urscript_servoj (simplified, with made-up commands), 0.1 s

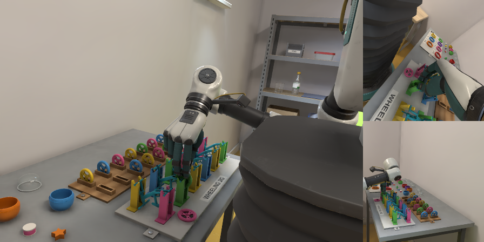R joints 3 25 105 -113 98 104, 321 -142 88, 1 6 -100, -3 100 6, 1, tips 15 38 124, 23 55 125, 7 55 124, -10 43 56, -22 42 51. Torso joints 370. Base. Camera 93 383 359, 41 -87 -26, -89 -45 10
servoj([0.0582, 0.4403, 1.8332, -1.9722, 1.7153, 1.8094])
rq_move(251)
set_thumb([0.015, 0.038, 0.124])
set_index([0.023, 0.055, 0.125])
set_middle([0.007, 0.055, 0.124])
set_ring([-0.010, 0.043, 0.056])
set_little([-0.022, 0.042, 0.051])
set_torso([0.370])
set_base([0.000, 0.000, 0.0000])

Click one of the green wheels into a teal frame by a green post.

servoj([0.0689, 0.4490, 1.8512, -1.9618, 1.7331, 1.8393])
rq_move(255)
set_thumb([0.018, 0.060, 0.115])
set_index([0.021, 0.044, 0.121])
set_middle([0.006, 0.045, 0.120])
set_base([0.000, 0.000, 0.0001])
